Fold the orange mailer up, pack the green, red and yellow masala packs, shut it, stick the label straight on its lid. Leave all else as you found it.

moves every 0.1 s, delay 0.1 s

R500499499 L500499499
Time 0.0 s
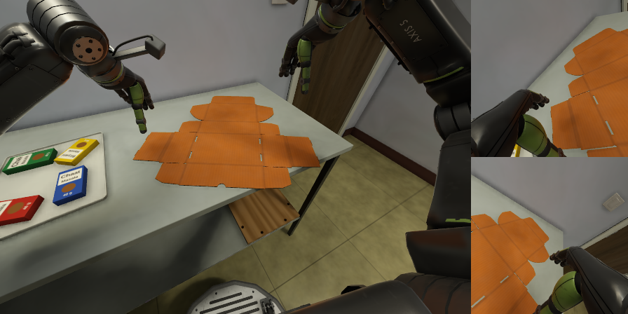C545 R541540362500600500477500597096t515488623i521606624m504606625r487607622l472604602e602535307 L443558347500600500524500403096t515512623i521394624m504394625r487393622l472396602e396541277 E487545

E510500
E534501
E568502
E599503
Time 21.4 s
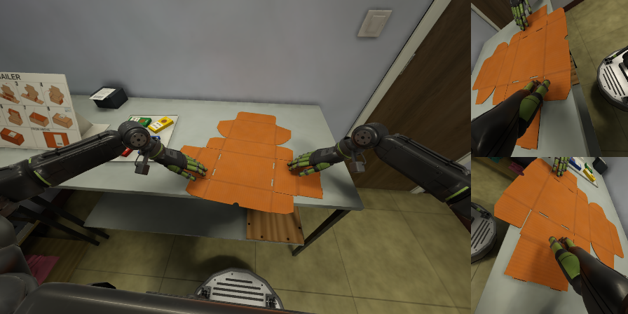C549 R580628339522597490414524544032t556604574i527644595m502657597r482645597l460624584e624572269 L448628333476597493408475470032t556396575i528355594m506343597r482355598l460379588e383569279 E506549

R497507501i500499502m502487514 L497506470i499501503m507514515
R498507500m502487514 L497506476m506513514
R500507499m501487514 L497506482m506515516
Rm501486514 L497506488i500500499m506516516
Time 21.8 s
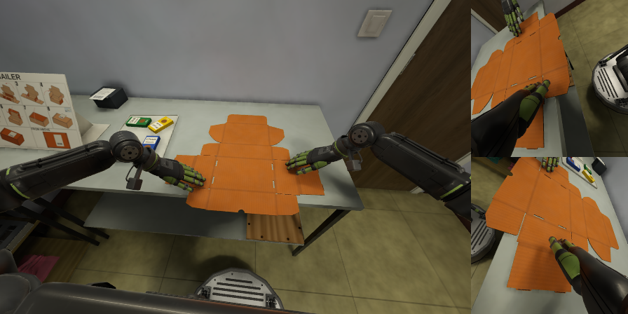C549 R578628341522597491414524544031t556604574i527643597m504656599r482645597l460624584e623572270 L447628324476597494408475469032t556396575i527356597m506343597r482355598l460379588e380567274 E506549

Li500499498m506516517
Rm500486515 Lm505518517
Rm499485515 Li500499498m505517517
L497505496i500499498m504517517
R502505497m499484515 L497503496i500498497m504518518
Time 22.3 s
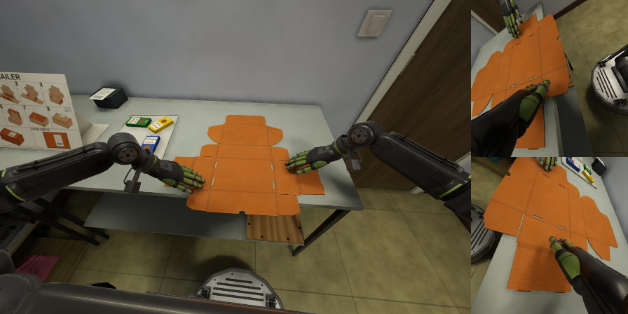C549 R578628341522597491414524544031t556604574i527643597m505655600r482645597l460624584e623572270 L447628323476597493408476470030t556396575i526358599m506344599r482355598l460379588e379567273 E506549

R502501497m499485515 L497500496497502505500i500498497m504519518
R503495497m499484515 L497494496m504518517
R503490496m499485514 L496489497m503518516
R498487492497499496500 L495487503499500502500m501515512
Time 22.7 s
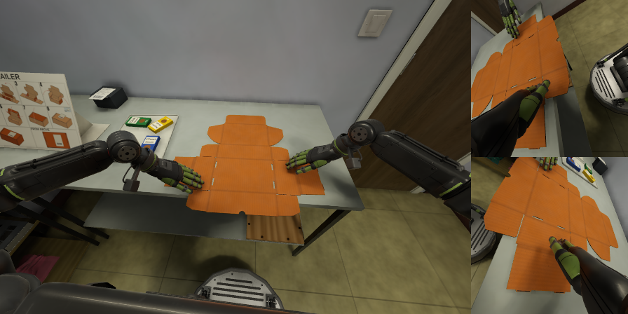C549 R578626340523597489414525544029t556604574i527643597m505652604r482645597l460624584e623572270 L447626322475597493408474471027t556396575i526359600m507350606r482355598l460379588e379566273 E506549

R492486487m500489509 L494487511500499499500m500511508
R482488480498497497500m500495504 L492490523502498494500m498497498
R474491472499496497500m501510491 L490495534504497489500m496488491
R469494467499495497500m501515487 L488499541505496487500m496486489e501501502
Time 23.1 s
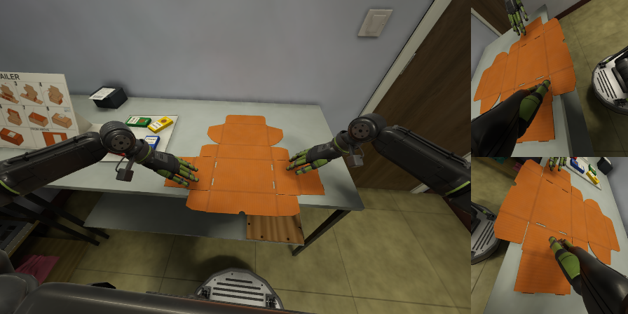C549 R572621333527595487413530540022t556604574i527643597m504637617r482645597l460624584e623569270 L444621330481598494407480468021t555396575i526359600m508362616r482355598l460379588e379565273 E506549

R468495464499495498500m501514487 L488499544506495486500m497490491
R467496464499494498500m500507493e499498503 L488500545506495486500m499494493
R467496464499494498500 L489504545506495486500m500495494
R467495465499495499500 L490509546506496486500m500497496
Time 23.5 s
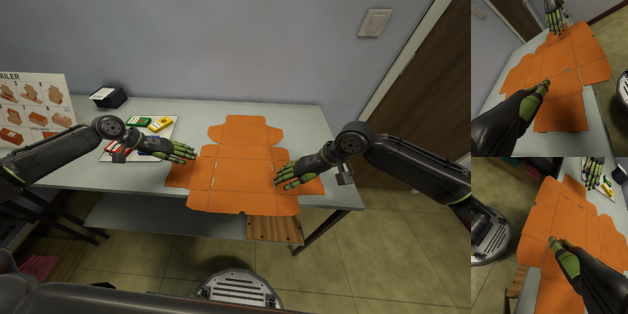C549 R560619320532594489412533534029t556604574i527643597m505652603r482645597l460624584e624569270 L440621347500600500407500462027t555396575i526359600m504350606r482355598l460379587e381567275 E506549

R467496465499495499500 L491514547506497487500l500497497
R469498466499495498500 L492519546506497489500
R473501470499495498500 L495522542505498490500l500498498
R480506478 L500524530504499493500l500499499
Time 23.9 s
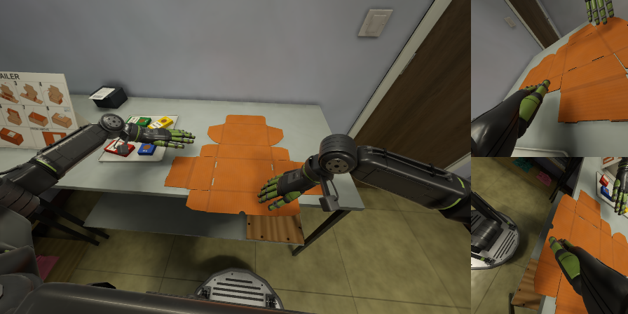C549 R545618303536593491411537525030t556604574i527643597m504653602r482645597l460624584e618572276 L437628371522597510412524458028t555396575i526359600m505347602r482355598l460376585e394579287 E506549

R488512486499498500500 L505524518503499496500
R495516493 L507518508
R499516497 L506510501
R501514499m500500499 L503504499
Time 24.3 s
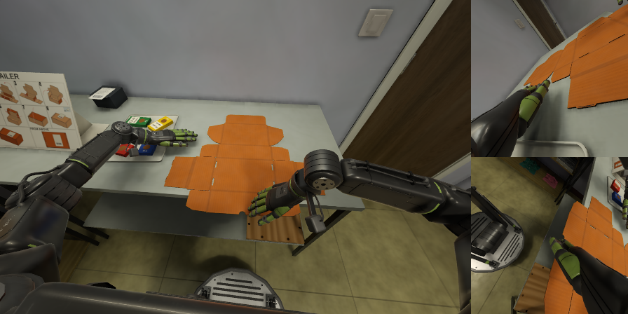C549 R540623298537593491410538522030t556604574i527643597m504653602r482645597l460624584e616575277 L438637378528595513415531458028t555396575i526359600m505347602r482355598l460376584e401584291 E506549

R501514499 L502501499
R501513499m500499501 L507499500500501500500
R501511499m501499502 L514499501500503500500e506498506
R502508500 L524500502500505500500e511498510
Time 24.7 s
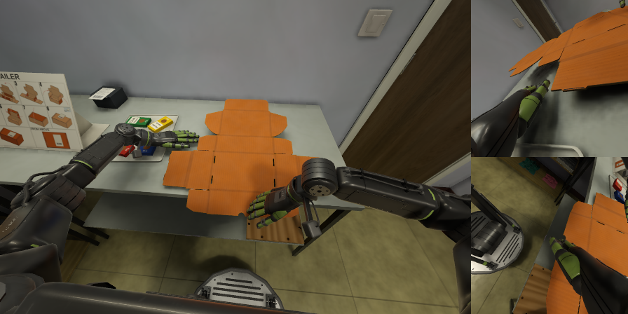C549 R539629298535593492409536522030t556604574i527643597m504654601r483647595l460624584e617578276 L441638378528595513414531459028t555396575i526359600m505347602r482355598l460376584e403584293 E506549

Rr498498503 L533500503501506500500
L540500504500507500500
Rr497497504 L541499503500507500500
Rr497496505 L542499502500506500500
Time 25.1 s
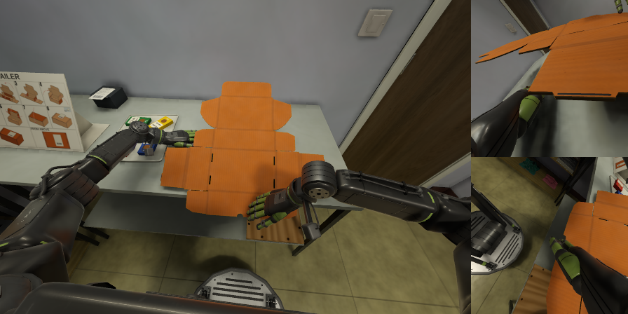C549 R539630298535594492409535522030t556604574i527643597m505653602r484648594l460624584e617578275 L456639380529595510411531468028t555396575i526359600m505347602r482355598l460376584e411585299 E506549

R501502500r496496505 L542500501500505499500
Rr496495506 L543500501501504499500
Rr495495506 L542500500501504499500e522500510
R501501500 L539500500500504499500
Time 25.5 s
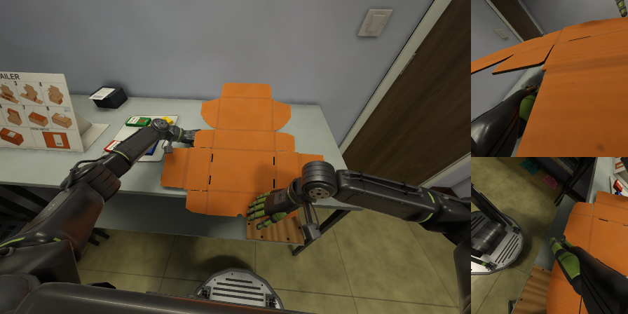C549 R539630298534594493409535522030t556604574i527643597m505653602r484648595l460624584e616578275 L474639381531595508409532475028t555396575i526359600m505347602r482355598l460376584e421586304 E506549

R502498500r495495505 L534499500500503499500
R502493501r495495505 L524499499
R502487501r495495505 L513499499
R502483501499502499500r495494505 L505499499
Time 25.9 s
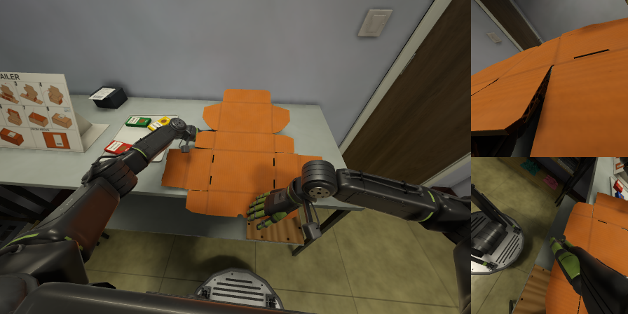C549 R539628298535593492409536522030t556604574i527643597m505653602r482644598l460624584e616577276 L487640381532595507408533478028t555396575i526359600m505347602r482355598l460376584e427587306 E506549

R501480502500504501500
R501479505502509504500
R500480509504514507500r503503498
R496484515505517511500r504505496
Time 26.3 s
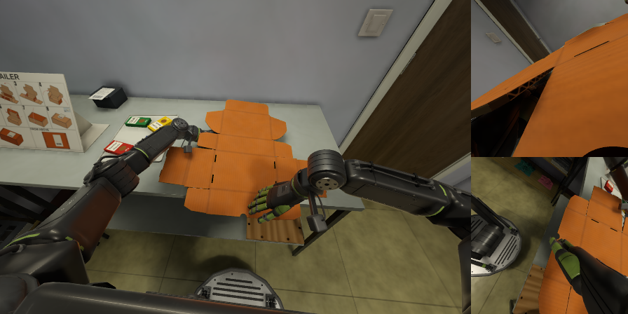C549 R540619300530595490410532531030t556604574i527643597m505653602r478639602l460624584e619573274 L488640381532594507408533478028t555396575i526359600m505347602r482355598l460376584e427587306 E506549

R490489521505518513500
R481497528506514513500
R473504533507509512500r500501499
R466510535507506511500r500501499e482516514
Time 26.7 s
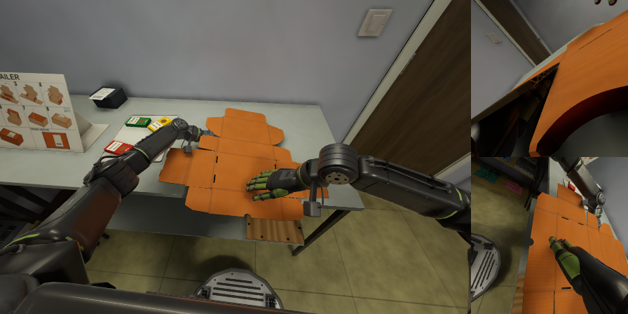C549 R533617311510599494416512553030t556604574i527643597m505653602r482644598l460624584e617577274 L488640381532595507408533478028t555396575i526359600m505347602r482355598l460376584e427587306 E506549

R464513534507504510500
R469516529507503509500
R476519522505502507500
R486524513504501504500
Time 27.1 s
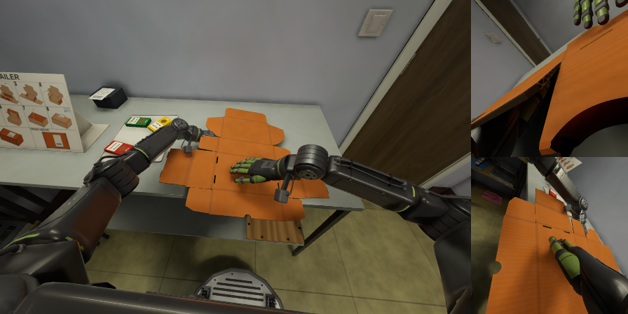C549 R519623325496600503419495558030t556604574i527643597m505653602r482645597l460624584e609585279 L488640381532595507408533478028t555396575i526359600m505347602r482355598l460376584e427587305 E506549

R494528505m499501499
R498529500
R500527499500500500500m499501499
R501523498m500499501
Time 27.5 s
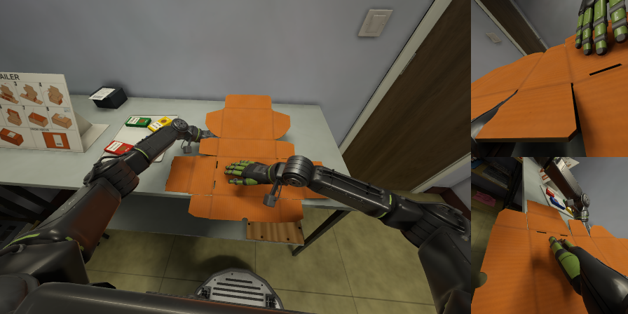C549 R515634328492599507419490558032t556604574i527643597m504657598r482647595l460624584e607591276 L488640381532594507408533478028t555396575i526359600m505347602r482355598l460376584e427587306 E506549

R501519498r501497504
R501513498m500496504r501496505
Rm501496504r501496505
Ri500498502m501496505
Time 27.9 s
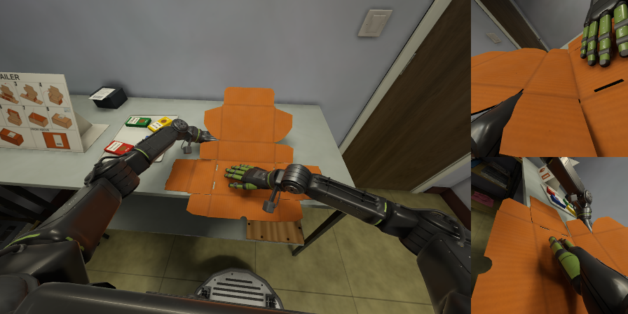C549 R515639329490599508420487558032t556604574i527645595m504657597r482647595l460624584e607593275 L488640381532594507408533478028t555396575i526359600m505347602r482355598l460376584e428587306 E506549

Ri500498503m501495505r501496505 Lt500500499
Rm501494506
Rm501494506r501496504
Rm501494505r502496504 Lt499499500
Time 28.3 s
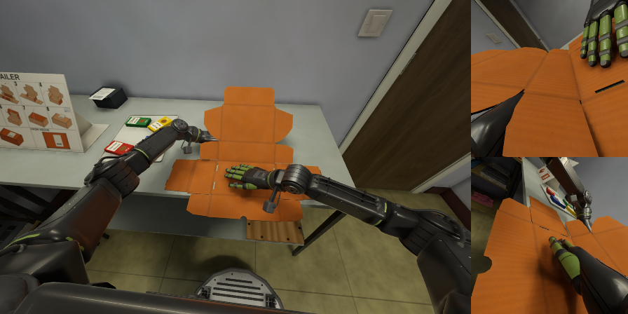C549 R515639329490599508420487558031t556604574i527644596m504656599r482646596l460624584e607593275 L488640381533594507408533478028t555396574i526359600m505347602r482355598l460376584e428587306 E506549

Ri500499501m501495504 L500497499500501501500
Rm501496503 L499494496t499499500
Rm501496502r501496504 L499491491500501501500t501500500
Ri499498502m501492507 L498485486500502502500t502501500
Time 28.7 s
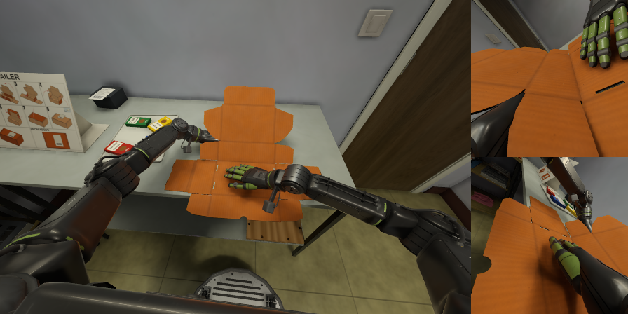C549 R515639329490599508420487558032t556604574i527644596m504656597r483646596l460624584e607593275 L488639380532594507408533479027t554395574i526359600m505347602r482355598l460376584e425587305 E506549

Rm501494506 L497480483500504502500
R502505497m501494507r500495506 L496478481500506501500t502501500
Rm500495507r500495506 L496479481500508501500
Rm499495508r499495506 L496484480500509501500
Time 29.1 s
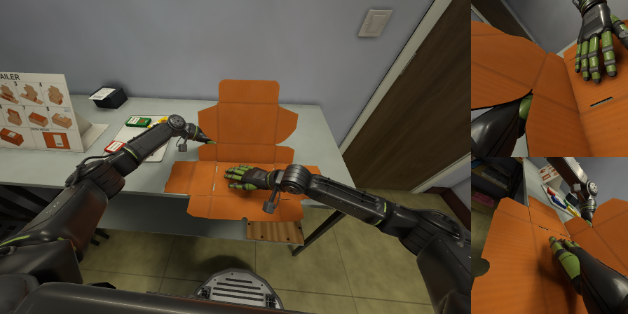C549 R515639329490599508419487558031t556604574i527644596m506655598r484645597l460624584e607593275 L487632373531595505406531486028t555396574i526359600m505347602r482355598l460376584e417584303 E506549

Ri498498502m499494508r499496505 L496490478500508500500e486495496
L497496476500506499500
Ri498498502m498494507r498496504 L497500475500504500500
Ri498498503r498497503 L498505477
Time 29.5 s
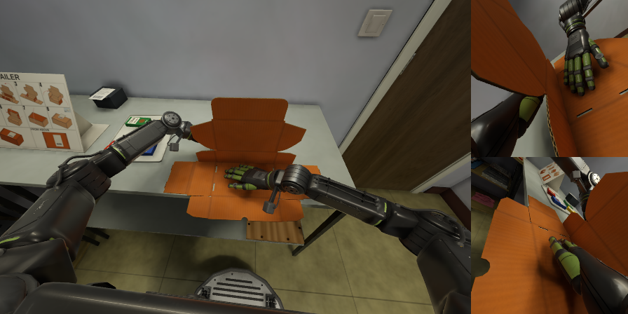C549 R515638329490599508419487558031t556604574i527643597m506655599r484645598l460624584e607593275 L485628365531595502405531494027t552395575i526359600m505347602r482355598l460376584e412583301 E506549

Rm498494507r498497503 L498507481t506502499
Ri499498502r498496504 L499507486500501499500
Rm498493508 L500505491
L500502498t505501500
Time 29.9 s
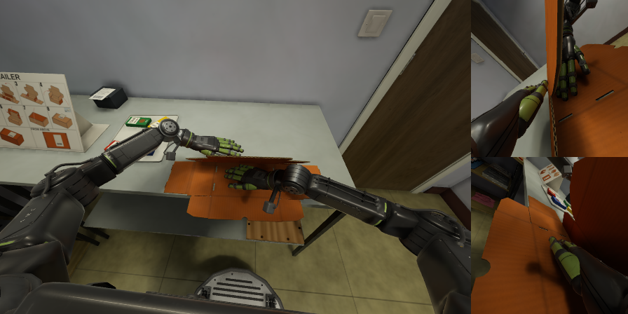C549 R515638329490599508419487557030t556604574i526643597m505655600r483644598l460624584e607593275 L485631357531595501405531496027t553395574i526359600m505347602r482355598l460376584e407585296 E506549

Rm498493508r498497503 L500499505t507502500
Ri500498502m498492509 L501495514t506502501
L502492521501499500500t506503501
Ri500498503m498491510 L503494526501496500500
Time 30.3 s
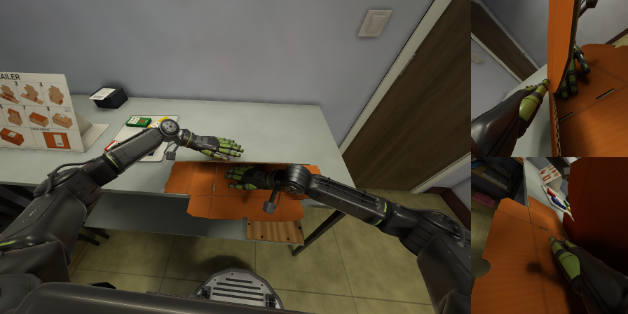C549 R515638329490599508419487557030t556604574i526643597m504655600r482644598l460624584e607593275 L485630359531595501405531496028t557396573i526359600m505347602r482355598l460376584e409585298 E506549

L503499527500494501500t505503501
L499505524500493501500t502501501
Ri500499501m498491510r498498502 L491508520501492502500
Rm498490510 L476507514501493503500t499500500e494496499
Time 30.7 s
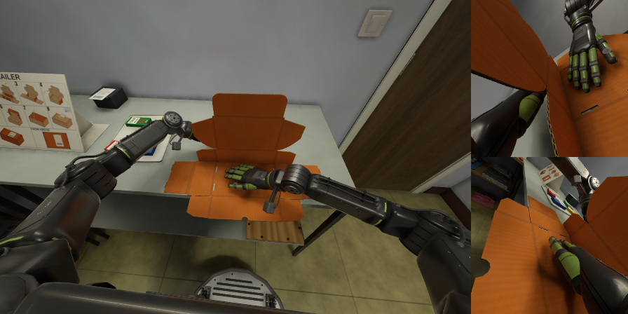C549 R515638329489599509419486557030t556604574i526643598m505655601r482644598l460624584e607593275 L485630371531595502406531489030t560398574i526359600m505347602r482355598l460376584e416584303 E506549

L461504509500495504500t500500499e487493497
Rm498491510 L450500504499497506500e482490495
Rm498490511r499499502 L447495500499499509500t499499500e480486495
L447491497498501512500t498499500
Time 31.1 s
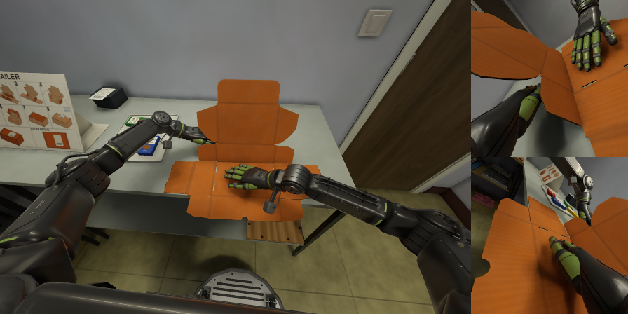C549 R515638329489599509419486557030t556604574i526643597m505655601r482644598l460624584e607593275 L467632375522597504405523481030t560398574i526359600m505347602r482355598l460376584e409580301 E506549

Ri501500501m498489511r499499501 L451489495498502513500t498499500
Rr499500500 L464490496498502511500t498499500
L477493497498501508500
Ri501500500r500499500 L489496498
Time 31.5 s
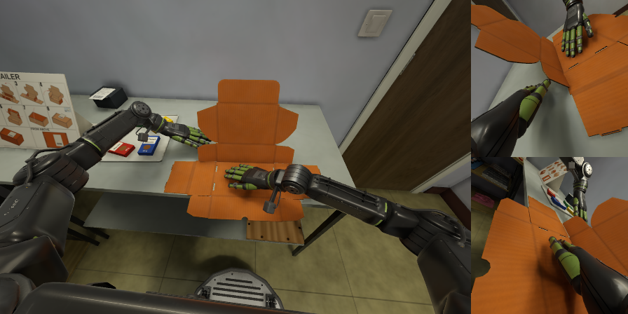C549 R515638329489599509419486557030t556604574i527643597m505654601r482645598l460624584e607593275 L449628374507600501402507482029t557397574i526359600m505347602r482355598l460376584e405575300 E506549

Ri500500499m498489511r500499500
Rm497488511
Rr500499501 L501499500500500501500
Rm497488512r501498502
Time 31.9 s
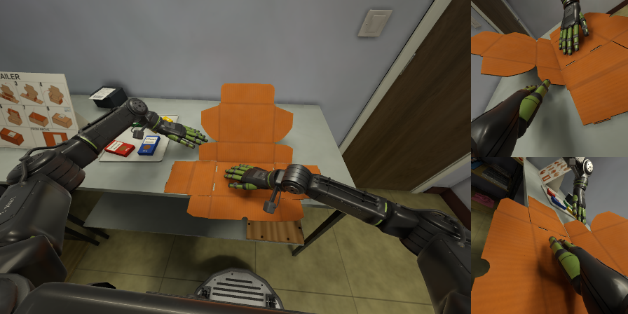C549 R515638329489599509419486557030t556604574i527643597m505655600r482645597l460624584e607593275 L445628373504600500402504482028t556396574i526359600m505347602r482355598l460376584e404573300 E506549

Rm497488512
Rr501498502
Rm497487513r501499502
hold
L502499500
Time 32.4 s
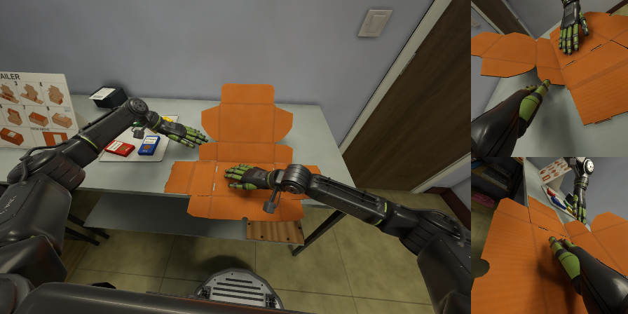C549 R515638329490599508419487557030t556604574i527643596m505654600r482645598l460624584e607593275 L446627373503600500402503482028t556396574i526359600m505347602r482355598l460376584e404573300 E506549

Rm497487513
Rm497487514
Rm496486514r501499501
hold
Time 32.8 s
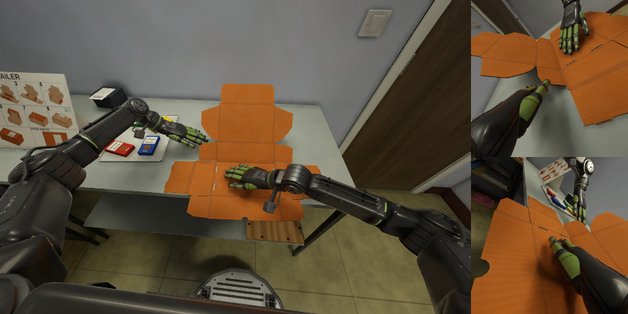C549 R515638329489599509419486557030t556604574i527643596m505654601r482644598l460624584e607593275 L446627373503600500402503482028t556396574i526359600m505347602r482355598l460376584e404573300 E506549

Rm496488512 L500499496
Rm496487512 L499499491500501502500
Rr501500500 L500497482500501503500
L502493473500501504500
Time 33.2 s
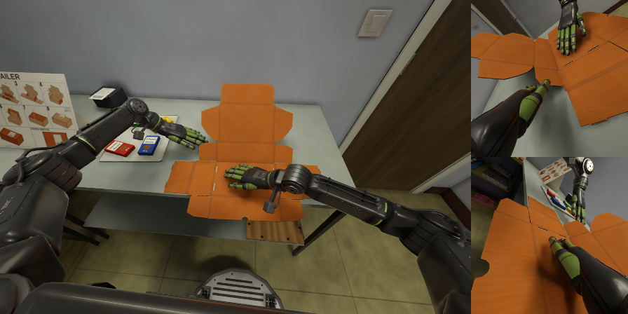C549 R515638329489599509419486557030t556604574i527643596m505654601r482644598l460624584e607593275 L446627371501600500401501483028t556396574i526359600m505347602r482355598l460376584e403573299 E506549

Rm496486513 L505488468499501504500e477491482
L511483468e479488483
L518481470i502497496
Rm497486514 L523483473500500500500i502497495
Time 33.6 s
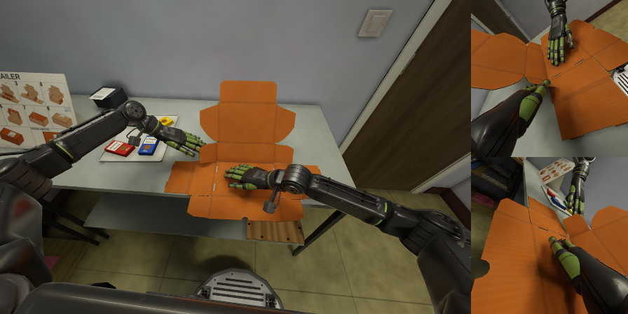C549 R515638329489599509419486557030t556604574i527643596m504654601r483644598l460624584e607593275 L450621356497600500401497484028t556396574i525360601m505347602r482355598l460376584e392569290 E506549

Rr500500499 L525487478i503496494
L526493483i503496493
Rm497485514 L523497488i501497496m502499499
Rm497486513 L518499494i499499499m502497498
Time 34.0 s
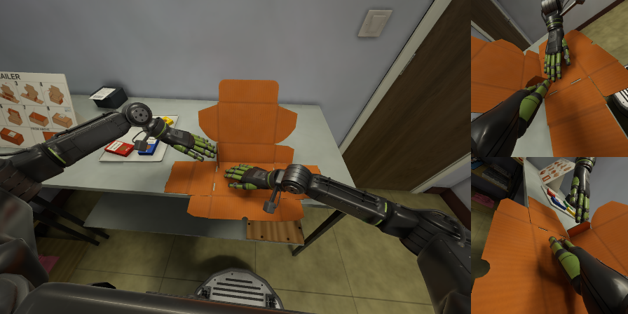C549 R515638329489599509419486557030t556604574i527643596m504654601r483644597l460624584e607593275 L459618349497600500401497483028t556396574i528358599m503349604r482355598l460376584e391568289 E506549

Rr499500500 L507500499i499498498m502498498
Rm497485514 L494501503t499500500i499499499m501498498
Rm497485514 L480502504i500499498m501498497
R503505499 L469503503i500499498m500499499
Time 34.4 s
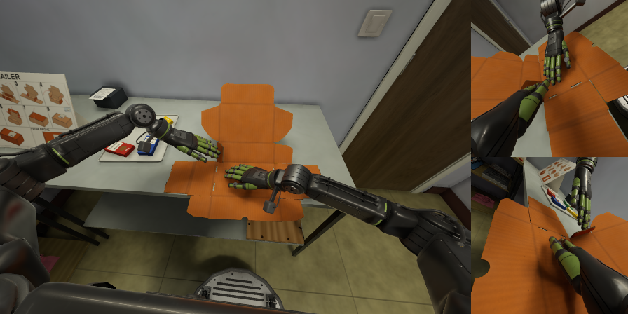C549 R515638329489599509419486557030t556604574i527643596m504654601r482644597l460624584e607593275 L458618349497600500401497484029t555396574i526357598m505346601r482355598l460376584e390569289 E506549

R503503499 L467505494500501499500i500499499
R502499499m497485514 L472508479500501497500i500500499m499501501
R501495498 L480510464501501496500
R501492498 L486511453501501495500i500499498e474488459
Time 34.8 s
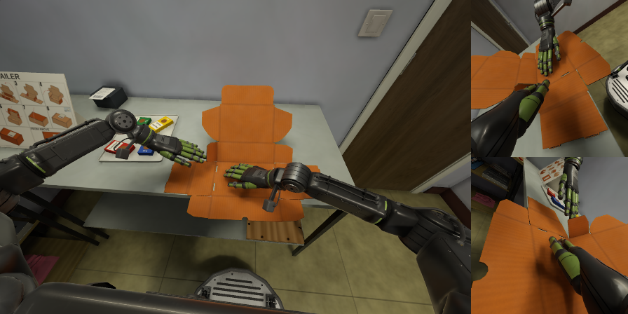C549 R515637329490599508419488558029t556604574i527643596m504651605r482644597l460624584e607592276 L447622343500600500401500485029t555396574i526358599m505346601r482355598l460376584e385568282 E506549

R501490498 L490511450501502495500
R501488499m499492506 L492511454500502495500
R505484501497497496500m500496503 L494509464500501496500
R514479505496493493500m501502499 L496505477
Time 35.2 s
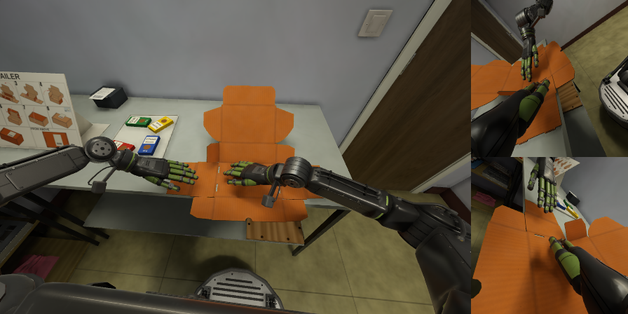C549 R515631329494600504418493557023t556604574i527643596m502640614r482644597l460624584e607589279 L442627322508600502401508487030t555396574i526357597m504346602r482355598l460376584e374561262 E506549

R524475509494489489500m502510492 L499502489
R533472512492486485500m503510491 L500500496
R532474511492486485500m502508492
R523480508494489489500m501505494
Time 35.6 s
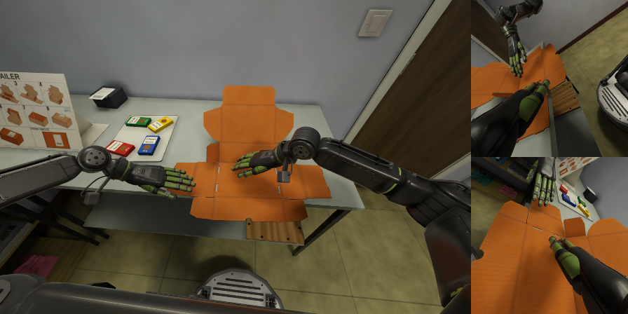C549 R527621333511599496410512543028t556604574i527643596m504649607r482644597l460624584e607579284 L442628319508600501401509487030t555396574i526357597m504346602r482355598l460376584e374560259 E506549

R513488504496493494500
R505494501m500502498
hold
R501499499
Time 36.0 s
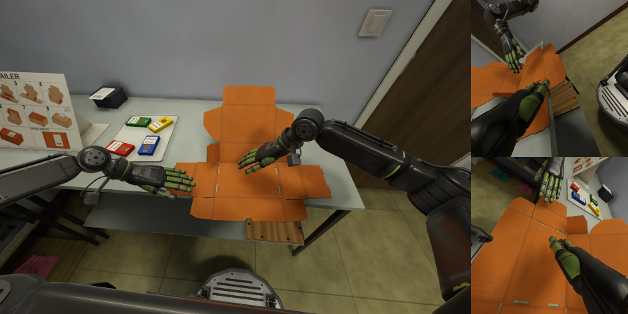C549 R532617335519598492408521534030t556604574i527643596m504653602r482644597l460624584e606573288 L442628319508600501401508487030t555396574i526357597m504346602r482355598l460376584e374560259 E506549

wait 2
R501500499
R502501499
R503501499
hold
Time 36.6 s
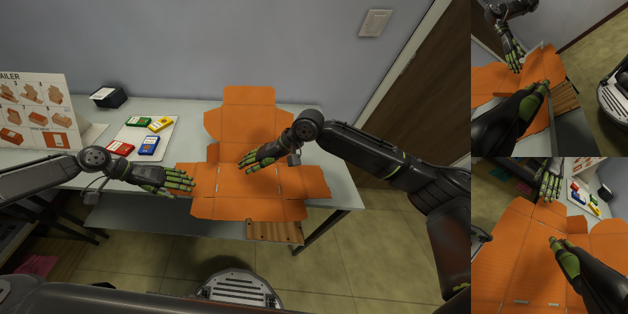C549 R532617335519598492408521534030t556604574i527643596m504653602r482644597l460624584e606573288 L442628319508600501401509487030t555396574i526357597m504346602r482355598l460376584e374560259 E506549

hold
hold
B497500500
B486498500
B472495501
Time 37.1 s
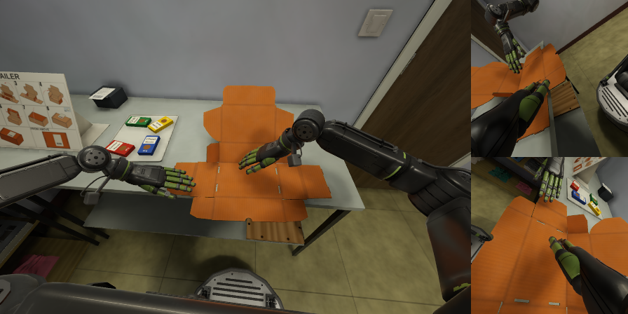C549 R532617334519598492408521534030t556604574i527643596m504653602r482644597l460624584e606573285 L442628319508600501401508487030t555396574i526357597m504346602r482355598l460376584e374560257 E506549

B462493502
L501496494501500500500 B461493502
R501498498 B471495501
hold
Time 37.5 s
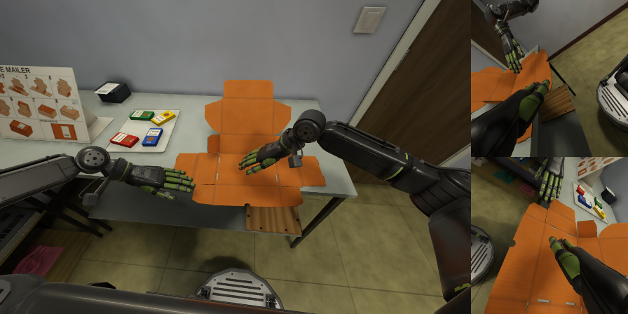C549 R532616335519598493408520535030t556604574i527643596m504653602r482644597l460624584e607573288 L442627319509600502401509487030t555396574i526357597m504346602r482355598l460376584e373560260 E506549

hold
hold
hold
hold
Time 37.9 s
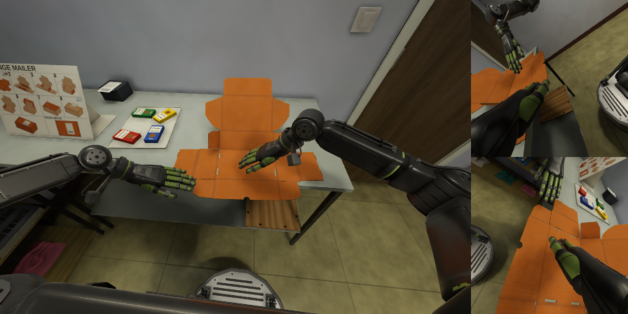C549 R532618334519598492408521534030t556604574i527643596m504653602r482644597l460624584e606573287 L442628319509600501401509487030t555396574i526357597m504346602r482355598l460376584e374560258 E506549

hold
hold
hold
hold
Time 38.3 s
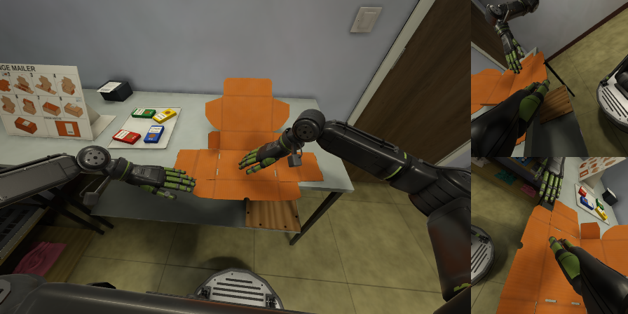C549 R532617335519598493408521534030t556604574i527643596m504653602r482644597l460624584e606573288 L442628319509600502401509487030t555396574i526357597m504346602r482355598l460376584e373560260 E506549

hold
R505499507500498498500 L507500494
R510498517499495494500 L515502487
R516499531498491490500 L526505479
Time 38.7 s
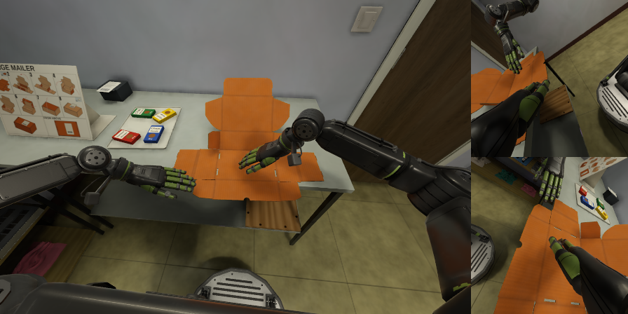C549 R534617337522597492408523532030t556604574i527643596m504653602r482644597l460624584e604572290 L444628318509600501401509487030t555396574i526357597m504346602r482355598l460376584e374560259 E506549

R520500541497487487500 L536507473
R519503541497488487500 L541508469500501500500
R515506534498490489500 L543508468
R509512520499494493500 L545510470
